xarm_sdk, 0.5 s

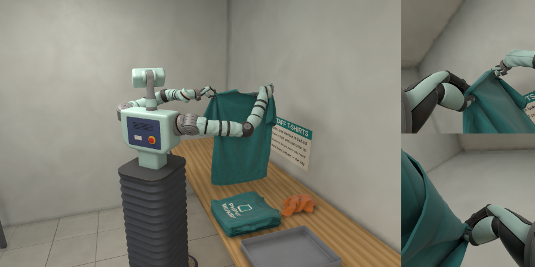R 588 -539 659, 79 0 -62, 62 0 79, 0, tips 14 36 103, 18 46 105, 3 43 103. L 314 -260 659, 60 -55 -58, -59 18 -79, 0, tips 13 -39 102, 19 -47 105, 4 -46 103. Base. Camera -1220 -934 960, 85 43 -31, 45 -89 -1
right.set_servo_cartesian([588.4, -539.1, 659.4, 128.0, -0.2, 90.0])
right.set_gripper_position(0)
right.move_thumb(13.8, 36.1, 102.5)
right.move_index(17.5, 46.3, 105.3)
right.move_middle(3.1, 43.4, 103.3)
left.set_servo_cartesian([313.7, -259.6, 659.3, -126.4, -12.3, -123.3])
left.set_gripper_position(0)
left.move_thumb(13.4, -39.0, 101.6)
left.move_index(19.4, -46.7, 104.8)
left.move_middle(4.0, -45.9, 103.5)
base.move(0.0, 0.0, 0.0)

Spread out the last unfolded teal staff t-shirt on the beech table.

right.set_servo_cartesian([588.4, -539.0, 659.7, 128.0, -0.2, 89.9])
right.move_thumb(15.1, 50.5, 95.4)
right.move_index(16.6, 32.2, 99.1)
right.move_middle(3.8, 40.5, 102.3)
left.set_servo_cartesian([312.4, -258.5, 660.0, -126.4, -12.2, -123.4])
left.move_thumb(14.8, -50.6, 96.2)
left.move_index(17.1, -35.5, 99.7)
left.move_middle(4.1, -42.5, 102.0)
base.move(-0.1, -0.1, 0.0)
